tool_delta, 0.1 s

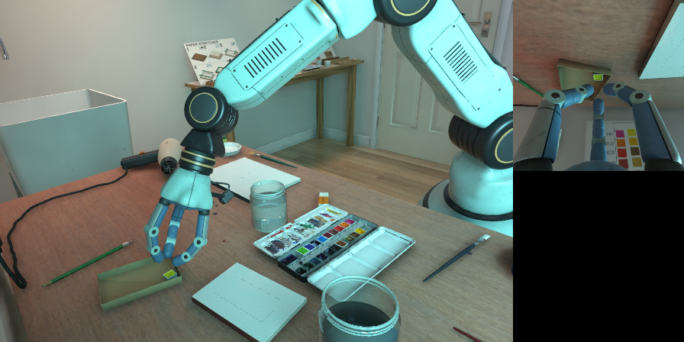R -175 359 502, -36 87 -35, 29 -25 -92, 18, tips 0 -17 146, 15 8 147, -15 9 147. Base. Camera 409, -3 39 92, 100 7 0

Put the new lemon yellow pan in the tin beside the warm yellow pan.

R501500512500500499501t500500500i500500500m500500500 B500500500
